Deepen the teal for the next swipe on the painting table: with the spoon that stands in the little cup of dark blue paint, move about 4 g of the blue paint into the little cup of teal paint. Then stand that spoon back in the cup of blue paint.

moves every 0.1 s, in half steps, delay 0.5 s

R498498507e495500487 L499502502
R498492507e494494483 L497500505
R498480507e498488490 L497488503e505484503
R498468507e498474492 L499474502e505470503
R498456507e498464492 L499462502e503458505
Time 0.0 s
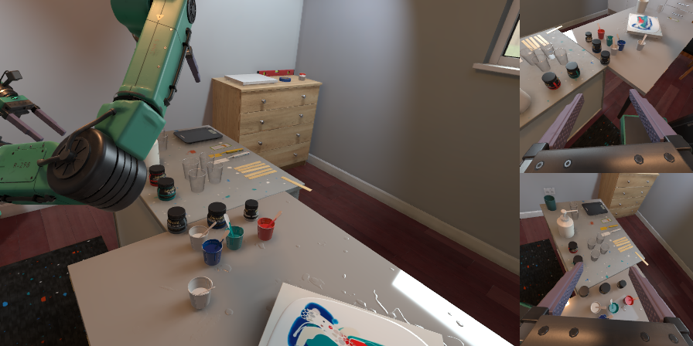C528 R454541436507565576598482506080e449551341 L358591457579559484490486401080e265596428

R498446507e497458497 L499452502e506454507
R498448507e499458496 L497454505e506456507
R498454509e499464494 L497462505e505458505
R498458509e500470494 L499466504e505460503
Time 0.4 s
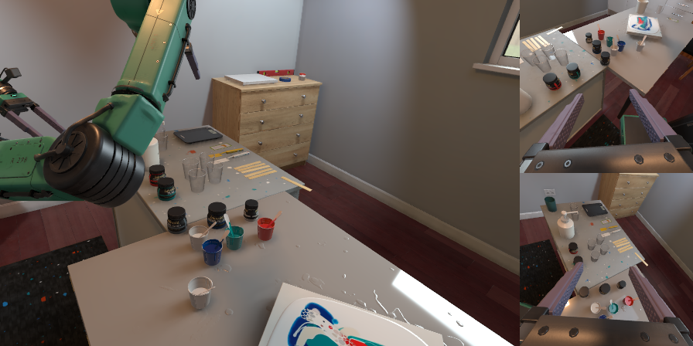C528 R454539436507565576598483506080e448549341 L358590457579560484490486401080e265595428

R498456509e501468496 L499462502e505458503
R498454507e501466496 L499460502e503456503
R498456507e500468494 L497464503e503458503
R496458507e500470494 L497466505e505460503
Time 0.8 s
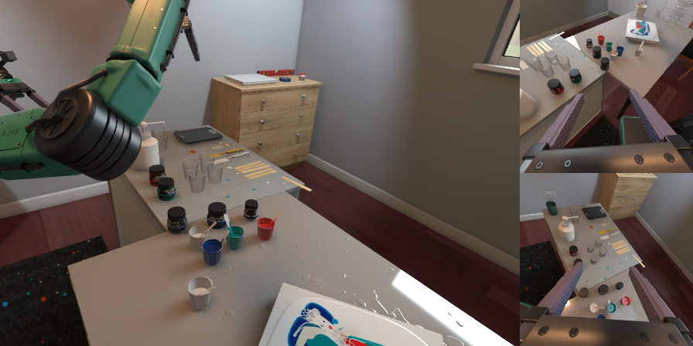C528 R454528436507565576598482506080e448538341 L358578457579560484490487401080e265585429

R496460509e500470492 L499466504e505460503
R498466509e500472490 L499472504e504462501
R498478507e499484488 L499484502e501474498
R498490507
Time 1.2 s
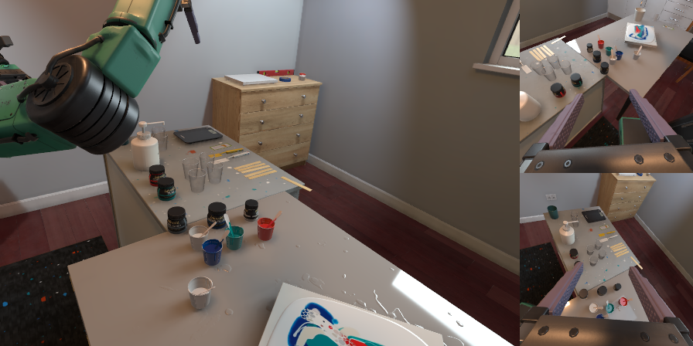C528 R454520436507565576598483506080e448529341 L358570457579560484490486401080e265576429

hold
hold
hold
L497502505
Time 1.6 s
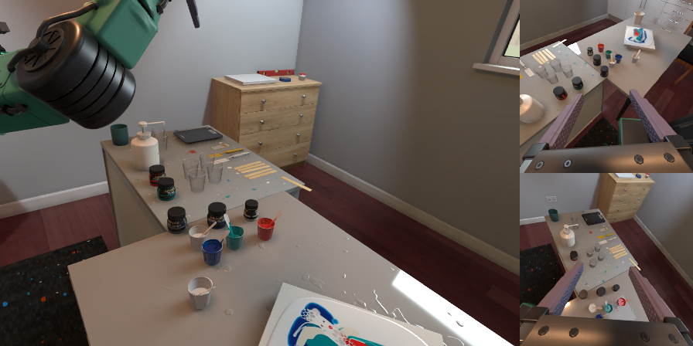C528 R454511436507565576598482506080e448521341 L358562457579560484490486401080e265568429

R498500507
R501510504498502500500
R505528497498506500500
R510550491497510503500
R515568484497512503497
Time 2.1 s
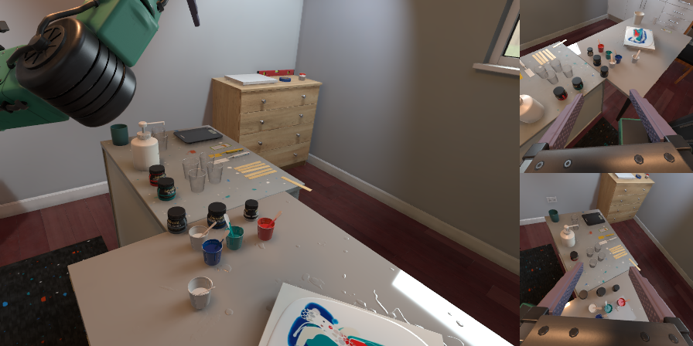C528 R454511436507565576598483506080e448520341 L358562457579560484490486401080e264566428

R519584479495514503500
R523596476493518506495
R525600477494520508500
R525602477493520506500
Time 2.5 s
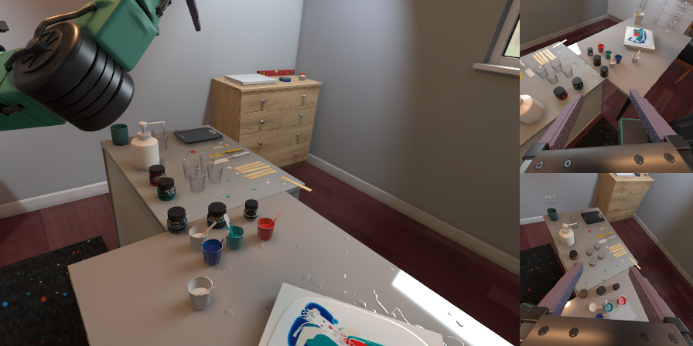C528 R455514435509565575598483504080e448521338 L358561457579560484490486401080e264566428

R523602478493520506500
R524602480495520505497
R526602479495522505500e472512470
R524602480494522508500
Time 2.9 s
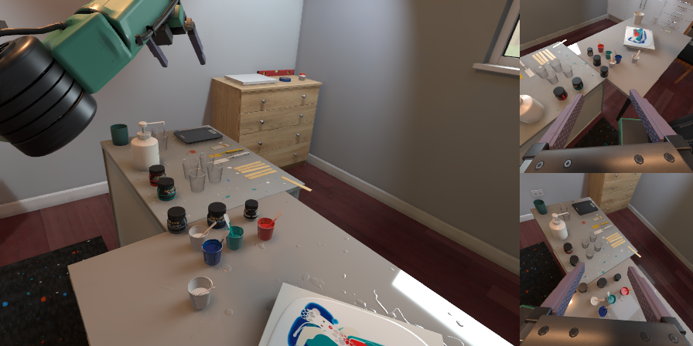C528 R460532430515568572599486493075e441524326 L358561457579560484490486401080e264566428

R524602480494522508500
R524602482491524506495
R522602482491526506500e502494501
R521602484494526508500e511502510
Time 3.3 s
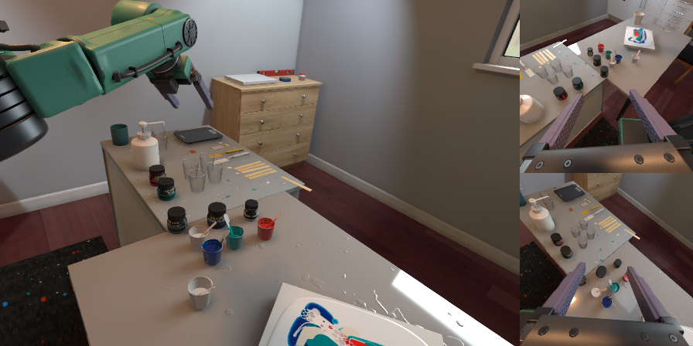C528 R466554424522571567597490478072e434524318 L358561457579560484490486401080e264566428

R521602486494528508500e519506518
R523604486492530508495e528510528
R522604488492532508500e531516532
R520600491492534510497
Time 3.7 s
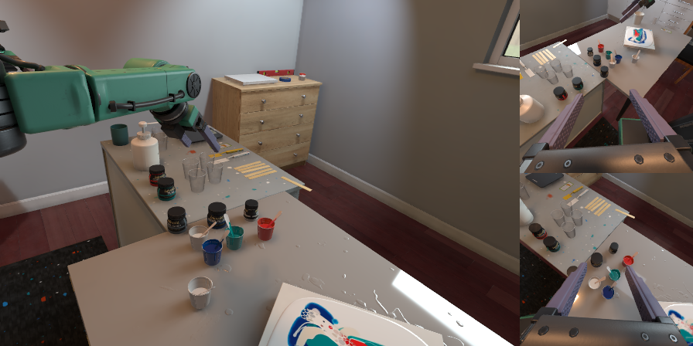C528 R472577419529575560592495462067e433523317 L358561457579560484490487401080e264566428

R519594493490534511500
R516582496490532509500
R510566500493528506500
R504548501495520505497
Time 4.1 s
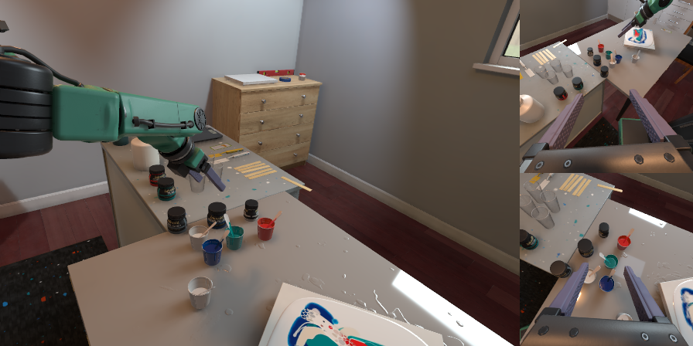C528 R478600414535579549582498443062e439525323 L358561457579560484490487401080e264566428

R502530501497514505500
R500516502497508503500
hold
hold
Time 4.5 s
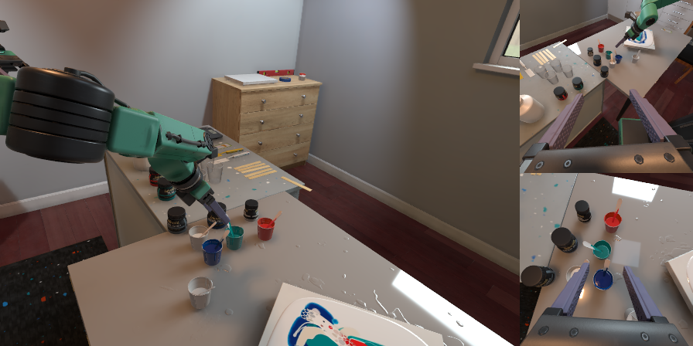C528 R483620412540585535566500425059e447530334 L358561457579560484490487401080e264566428

hold
hold
hold
R493504506
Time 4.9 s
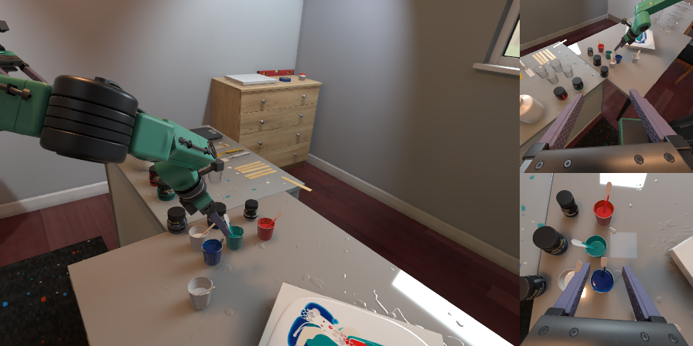C528 R484627412541587528557500418056e450533339 L358561457579560484490487401080e264566428

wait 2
R500510506500500500496
R502518510
R507526513500502500496
R510532514
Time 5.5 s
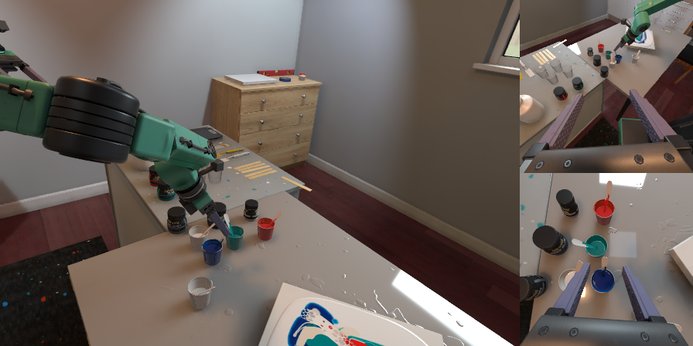C528 R484628412541587528557500418056e450533340 L358561457579560484490486401080e264566428

R509532512500502498496
R509528512
R506524509500500500496
R503518505
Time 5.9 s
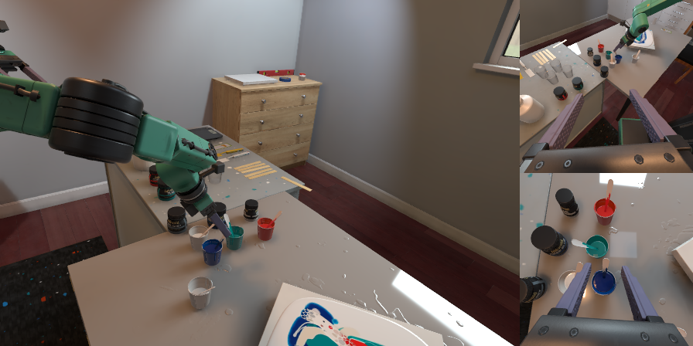C528 R485630414541587528557500418048e451534342 L358561457579560484490487401080e264566428

R501510504500500500496
hold
R497502503500500500496
hold
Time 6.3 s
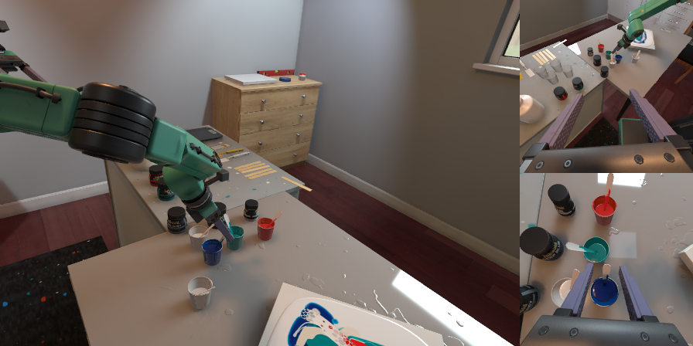C528 R488636416542587527555500417040e452537347 L358561457579560484490486401080e264566428

R497502503500500500496
hold
R496502501500500500496
hold
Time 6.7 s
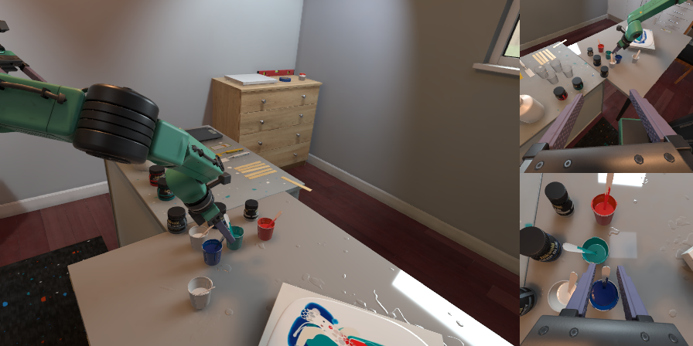C528 R488638416541587528556500417032e453537349 L358561457579560484490487401080e264566428

R497502503498500500496
hold
R497502503500500500496
hold
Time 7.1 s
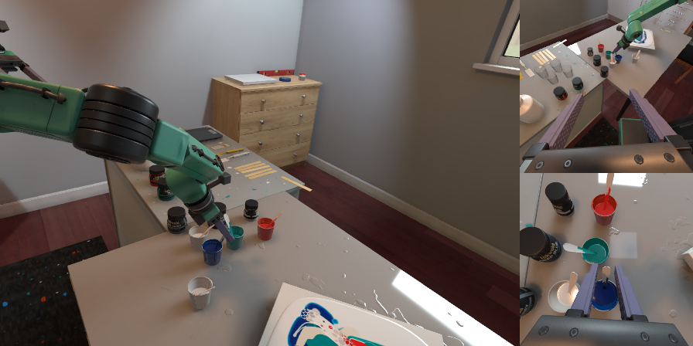C528 R488638416541587528556500417024e453537349 L358561457579560484490486401080e264566428

R496502501500500500496
hold
R497502503500500500496
hold
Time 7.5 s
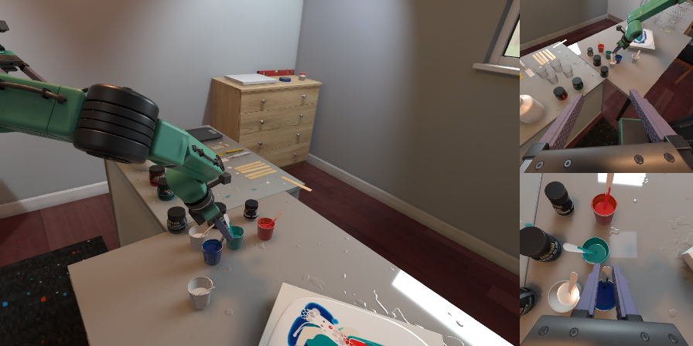C528 R488638416541587527556500417016e453538349 L358561457579560484490486401080e264566428

hold
R496502501
R498500500500504498500
R500500498500510498500
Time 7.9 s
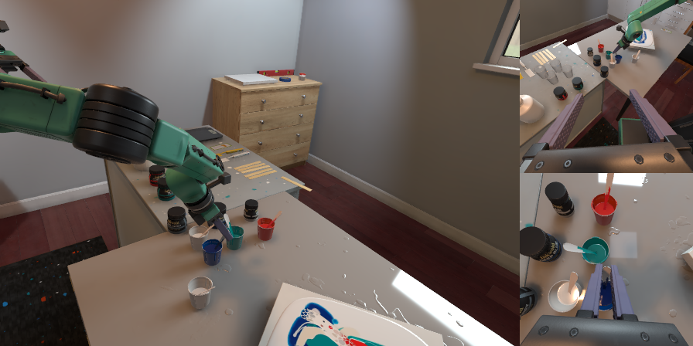C528 R488638416541587528556500417013e453537349 L358561457579560484490487401080e264566428

R499498496501520498500
R500496494503528495500
R502496491501532496500
R501498489500536498500
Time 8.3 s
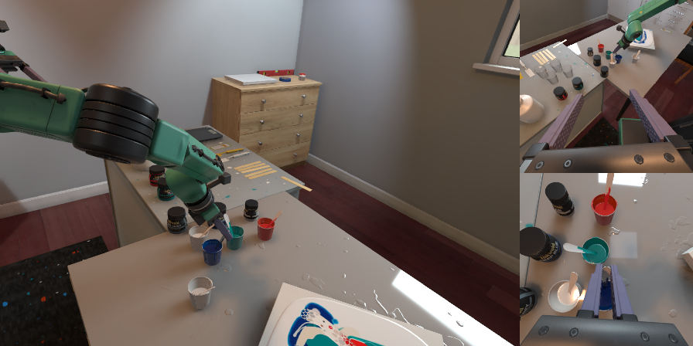C528 R488638416541587528555500417013e453537349 L358561457579560484490486401080e264566428

R501500487498536500500
R501500487498536500500
R501500487500538500500
R499502488500538498500
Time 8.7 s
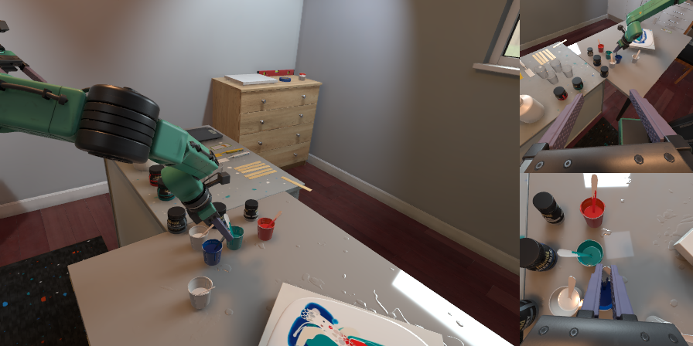C528 R489637415548585522540501409013e453538350 L358561457579560484490486401080e264566428

R499502488498536499500
R497502488498536500500
R495502489500536500500
R495502489500536500500
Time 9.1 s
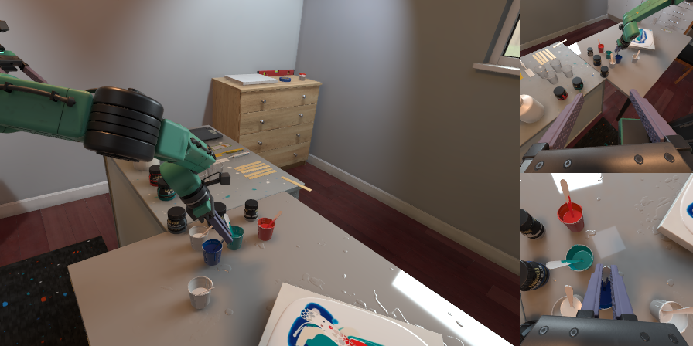C528 R490636412551585509517500401013e453539353 L358561457579560484490486401080e264566428

R495502489500536500500
R495502487498536500500
R493502487498536500500
R491502490500538500500
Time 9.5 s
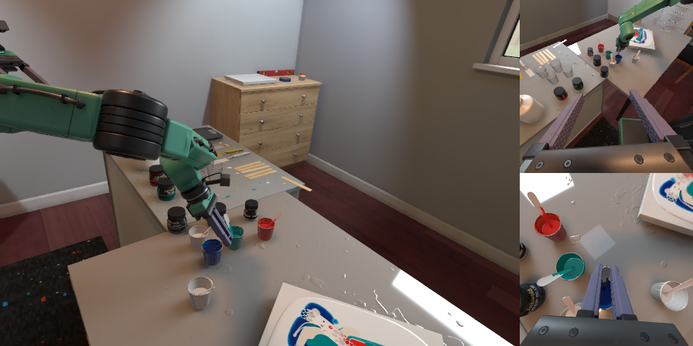C528 R490636409552585494489500401013e454541358 L358561457579560484490487401080e264566428

R489504490500536500500e500500516
R489504490500536500500
R490502492500534500500
R490504494500530500500
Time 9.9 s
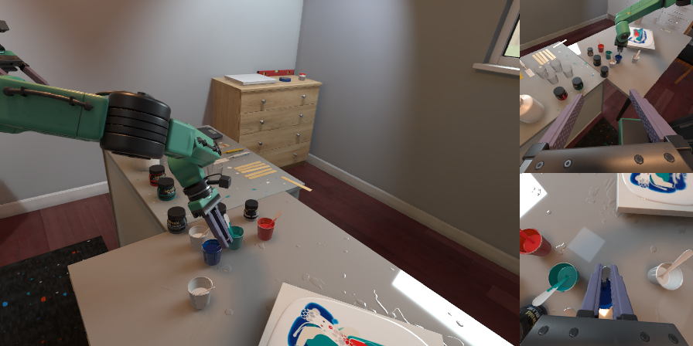C528 R489636405547585478458500409013e454542362 L358561457579560484490487401080e264566428

R493502496500522500500
R494502500500514500500
hold
R498502500498502500500
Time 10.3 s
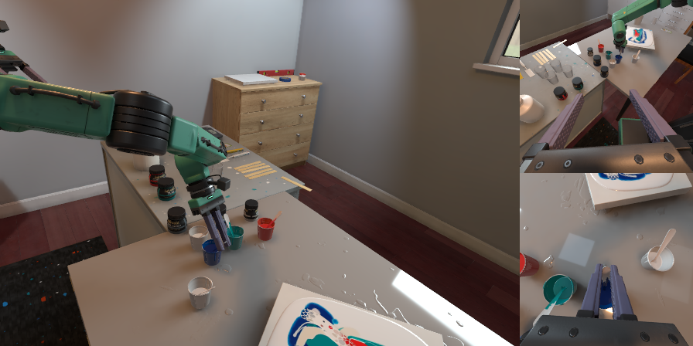C528 R487637402539585466434500424013e453543367 L358561457579560484490486401080e264566428

hold
R499502502500500500500
R499500502502500501500
R501498498513500509500
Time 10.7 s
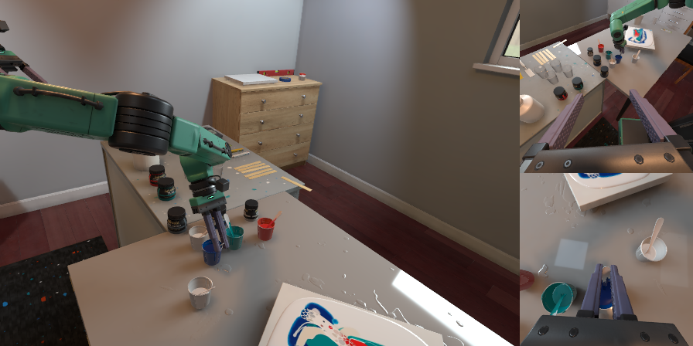C528 R486637401534585461424500435013e453544369 L358561457579560484490486401080e264566428

R506498492523500519500
R507498488529500526500
R508496490529500526500
R509480494529500524500
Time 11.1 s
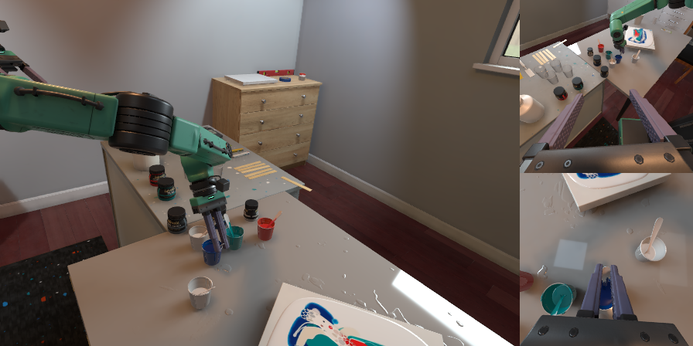C528 R486637401533585460424500435013e453544370 L358561457579560484490486401080e264566428

R507470494529500524500
R504482493529500526500
R504502491529500526500
R503518495529500526500
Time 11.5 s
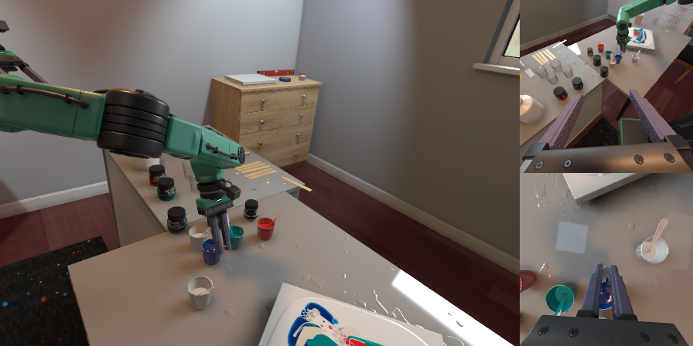C528 R488636399520595476424500435013e454541360 L358561457579559484490487401080e264566428

R501524498527500526500
R500524500526500520500
R498520500523500517500
R496512501515500511500
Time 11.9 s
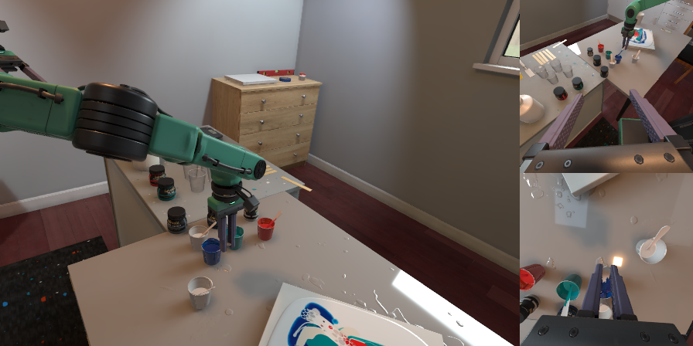C528 R489632397501600498424500435013e453537349 L358561457579559484490486401080e264566428

R495504503508500506500
R495502505503502503500
R497500505500504502500
R504498509500510500500
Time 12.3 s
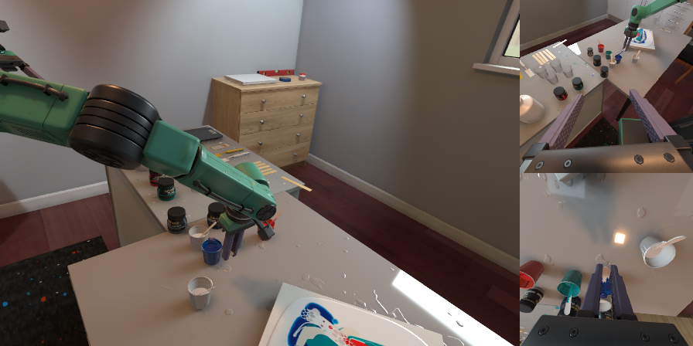C528 R491637396484597518424499435013e452538348 L358561457579560484490486401080e264566428

R510498516500518500500
R516500523500528500500
R519500526500532500500
R519498526500534500500
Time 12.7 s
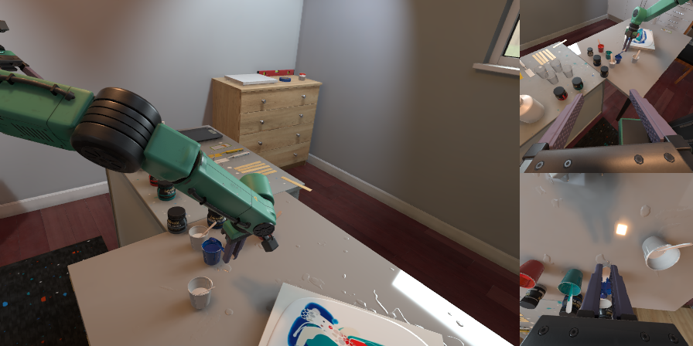C528 R491639396480595524423500436013e453539349 L358561457579560484490487401080e264566428

R517498527498532499500
R514492521491526490500
R508486516485516481500
R501480512478506479500
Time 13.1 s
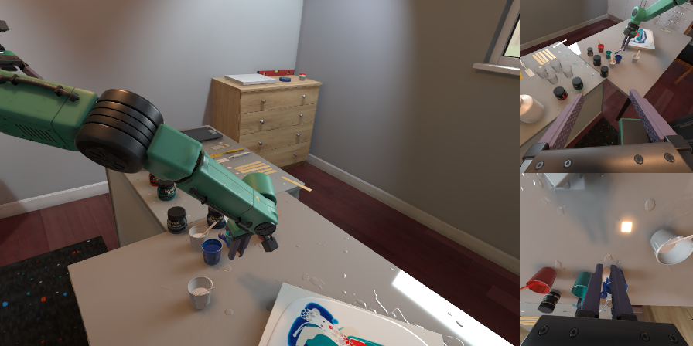C528 R495639399484595527414500449013e453540351 L358561457579560484490487401080e264566428

R496478507473500476500
R497480505473496474500
R498480507472494472500
R496482509472492472500
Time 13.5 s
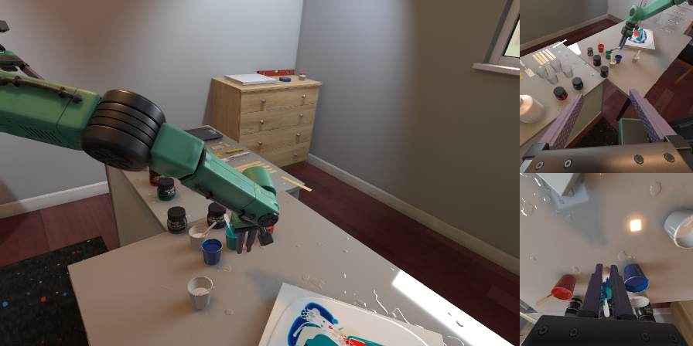C528 R499638403492596527405501468013e453541353 L358561457579560484490486401080e264566428

R496484509471492474500
R496484509471492474500
R497486511471490474500
R495488514471488476500
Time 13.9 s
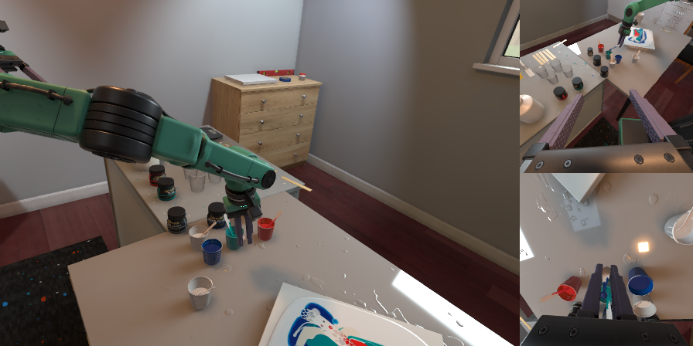C528 R500633405514599508407515467013e453539352 L358561457579560484490486401080e264566428

R494488516471488476500
R494488518471486476500
R495488520472486478500e498504542
R495490520472486478500e495504547
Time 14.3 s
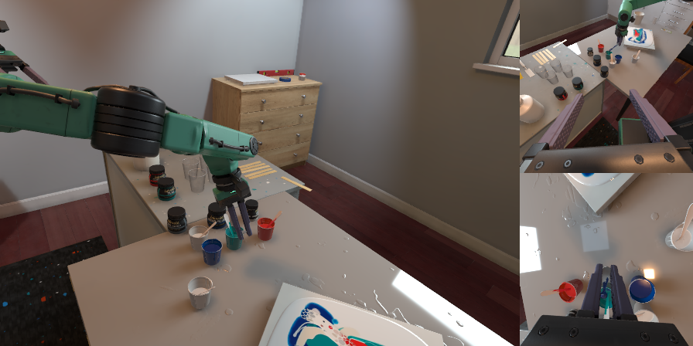C528 R500629407533594489414526457013e454539356 L358561457579560484490486401080e264566428

R495490520472484478500
R493492520470484481500
R491492523471484483500
R493494522473484484500
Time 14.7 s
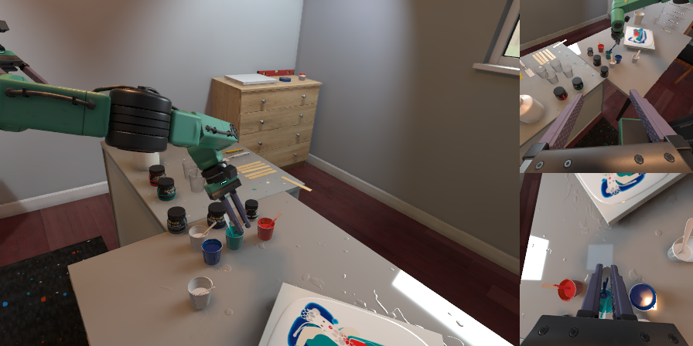C528 R499626410551582474424529442013e454541365 L358561457579560484490487401080e264566428

R495494520479486489500
R497498511488492493500
R497500505495498497500
hold
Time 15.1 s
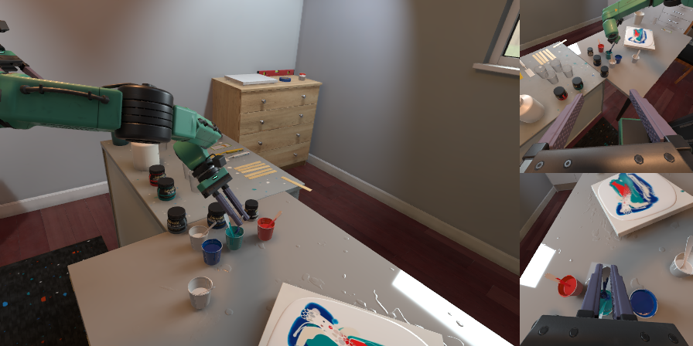C528 R498623414566566465436526428013e452543377 L358561457579560484490487401080e264566428

R499502502
hold
R498500500
R497490497503502503500
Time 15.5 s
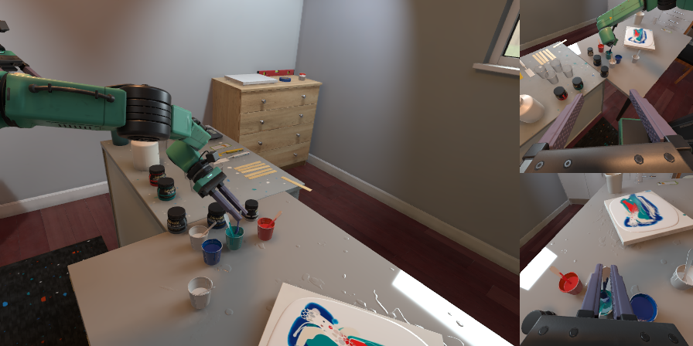C528 R498622417574556462444520420013e449545384 L358561457579560484490486401080e264566428

R494482491506506507500
R485482481507508513500
R476486469511510518500
R468496461509512520500
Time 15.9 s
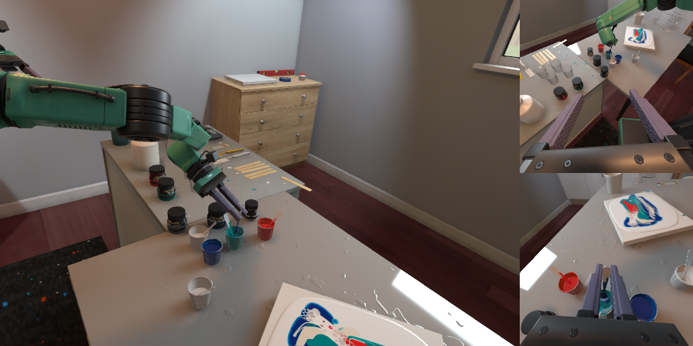C528 R498622417574556462443520420013e449545385 L358561457579560484490486401080e264566428

R463506458508512523500
R463514460506512523500
R468518463506512525500
R481528472504510526500
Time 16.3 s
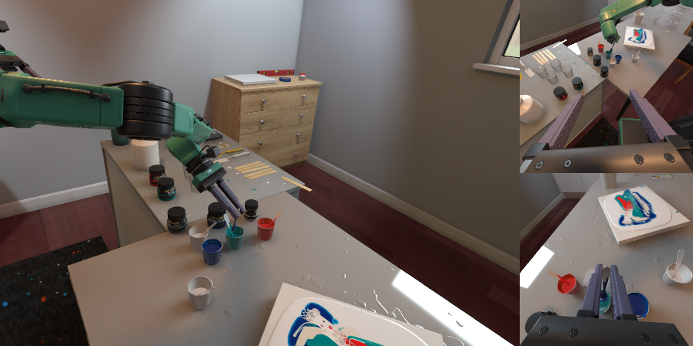C528 R496619415569561462440520423013e451542379 L358561457579560484490486401080e264566428

R492538484500508527500
R497544495500506523500
R499546504501504514500
R500544506501502506500
